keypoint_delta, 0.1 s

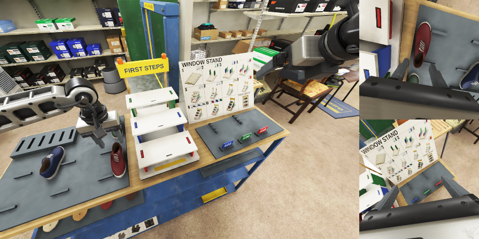R 283 155 343, 0 74 68, 100 1 -1, 110. L -249 384 281, -1 100 0, -94 -1 -34, 54. Base. Camera 1338, 0 69 72, 100 0 0

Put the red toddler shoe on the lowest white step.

R500500500 L500530499503500503494500501 B500500500
